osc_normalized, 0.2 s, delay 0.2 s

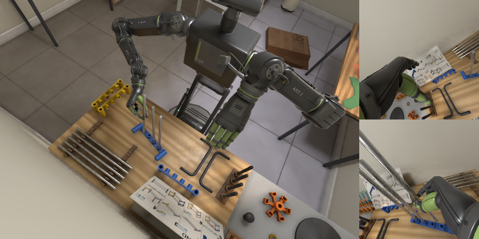R 464 -116 258, 25 83 -50, 96 -28 2, 1, tips 15 35 124, 16 56 125, 7 45 62, -10 43 56, -22 41 51. L 452 192 517, 0 0 -100, -100 0 0, 96, tips 15 12 123, 21 -106 124, 4 -106 125, -13 -107 122, -28 -104 102. Base. Camera 758 176 1037, -43 -17 -89, -55 83 11

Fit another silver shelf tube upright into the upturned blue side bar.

[-0.009, 0.006, -0.039, 0.012, -0.003, 0.002, 0.99, 0.000, 0.000, 0.000, 0.000, 0.000, 0.000, 0.000, 0.000, 0.000, 0.000, 0.000, 0.000, 0.000, 0.000, 0.000, 0.000, 0.000, 0.000, 0.000, 0.000, 0.000, -1.00, 0.000, 0.000, 0.000, 0.000, 0.000, 0.000, 0.000, 0.000, 0.000, 0.000, 0.000, 0.000, 0.000, 0.000, 0.000, 0.000, 0.000, 0.000]
